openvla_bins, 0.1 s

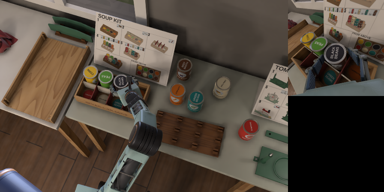R -109 -62 1639, -29 -37 88, 90 -42 12, 94. Camera 1575, -6 -40 -92

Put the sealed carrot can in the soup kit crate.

128 128 128 128 128 128 179
